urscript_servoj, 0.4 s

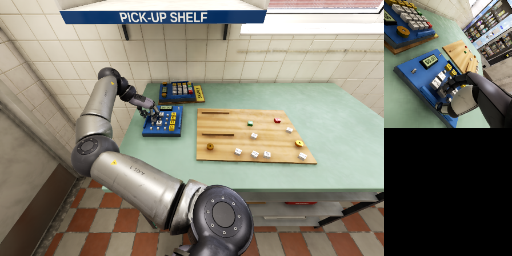R joints 95 -4 -96 63 52 -100 93, 439 -454 49, 3 -2 -100, -92 -38 -2, 28, tips 12 18 104, 20 58 104, 5 58 104, -9 34 55. Torso joints 582. Base. Head -67 45. Camera 79 -73 459, 28 -66 -70, -92 -39 0
servoj([1.6610, -0.0616, -1.6740, 1.0916, 0.9035, -1.7496, 1.6178])
rq_move(168)
set_thumb([0.012, 0.018, 0.104])
set_index([0.020, 0.058, 0.104])
set_middle([0.005, 0.058, 0.104])
set_ring([-0.009, 0.034, 0.055])
set_torso([0.582])
set_base([0.000, 0.000, 0.0000])
set_head([-1.1684, 0.7781])

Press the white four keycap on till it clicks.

servoj([1.6539, -0.1034, -1.6873, 1.1618, 0.9295, -1.7002, 1.4956])
rq_move(142)
set_index([0.019, 0.066, 0.107])
set_middle([0.005, 0.066, 0.108])
set_base([0.000, 0.000, 0.0001])
